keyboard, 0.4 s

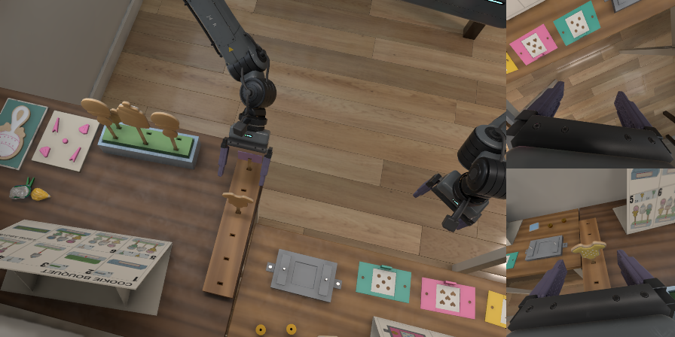R -22 1024 375, -19 60 -78, -97 -1 23, 94. L 430 971 276, -10 99 0, -67 -7 74, 94. Base. Camera 1194, 1 93 36, 100 -1 0

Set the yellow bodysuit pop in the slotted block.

R> d1 s6
